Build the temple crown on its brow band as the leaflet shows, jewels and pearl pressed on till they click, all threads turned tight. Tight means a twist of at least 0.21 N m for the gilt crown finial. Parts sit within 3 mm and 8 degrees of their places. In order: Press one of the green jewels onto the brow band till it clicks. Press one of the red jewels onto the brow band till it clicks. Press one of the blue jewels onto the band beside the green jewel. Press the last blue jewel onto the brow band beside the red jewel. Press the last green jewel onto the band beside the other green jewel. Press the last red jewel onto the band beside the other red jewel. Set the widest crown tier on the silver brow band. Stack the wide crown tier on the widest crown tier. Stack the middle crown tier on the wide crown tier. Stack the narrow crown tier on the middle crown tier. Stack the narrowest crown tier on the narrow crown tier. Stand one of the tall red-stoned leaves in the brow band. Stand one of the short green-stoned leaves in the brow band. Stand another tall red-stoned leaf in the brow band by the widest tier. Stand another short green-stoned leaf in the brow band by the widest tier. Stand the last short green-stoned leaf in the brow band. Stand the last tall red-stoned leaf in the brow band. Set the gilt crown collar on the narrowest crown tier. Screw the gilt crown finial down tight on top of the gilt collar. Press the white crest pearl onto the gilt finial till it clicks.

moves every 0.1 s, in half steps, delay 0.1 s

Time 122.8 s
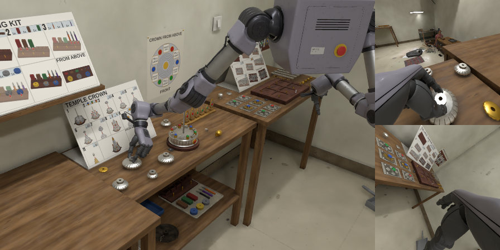C527 R671671667534592520509475596096t515488623i526605624m505606625r484606622l460602603e691632560 L451708583460587470430493571015t514478625i521441628m505457574r489460566l473462559e511628579

Lt503470491i498527486
L502504504i498527487m500500497r500500497
L506488508504494501500m500500497r500500497l500500498
L512466513509484502500t505472492m500500497l500500498
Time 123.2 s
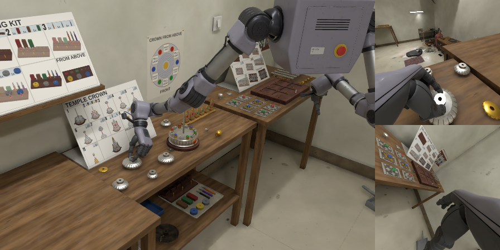C527 R671671667534592520509475596096t515488623i526605624m505606625r484606622l460602603e691632560 L451708584460587470430492571012t512476625i521441627m505456571r489460562l473462556e511628578

L523444525513468503500t508473492m500500497r500500497l500500498
L537432540516454503500m500500497r500499497l500499498
L549424553517444502500
L552420556514442502500m500500497r500499498l500499498
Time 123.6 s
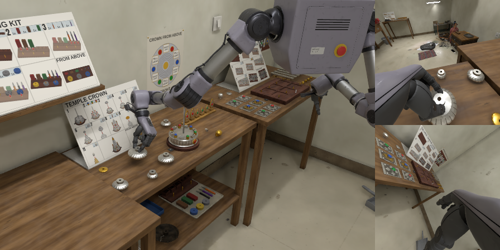C527 R671671667534592520509475596096t515488623i526605624m505606625r484606622l460602603e691632560 L457697590465589469415484549011t512476624i521441627m505456567r488459559l473462554e506624568

L552416559508444499500
L554416563504446495500t508473492m500500497r500499498l500499498
L553416567500450494500
L551416566498452493500
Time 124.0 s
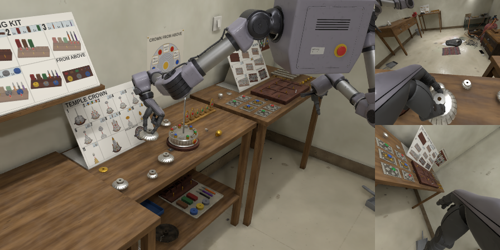C527 R671671667534592520509475596096t515488623i526605624m505606625r484606622l460602603e691632560 L469680603478590463402482512012t512476625i521441627m505456564r488458557l472461552e496612561

L550418565498454493500m500499499r500499499
L551416566497452495500
L553416567497452495500
L551418566497452492500
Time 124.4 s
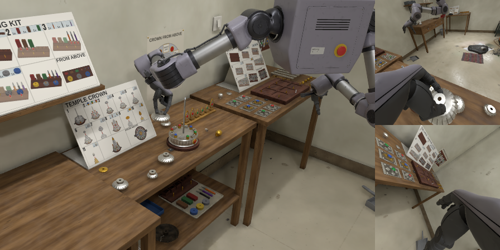C527 R671671667534592520509475596096t515488623i526605624m505606625r484606622l460602603e691632560 L481663616495590456403485480012t513476625i521441627m505455562r488457555l472460551e489603562

L550414565497454492500
L548416561498456493500
L555434562497454492500
L561456564496452489500
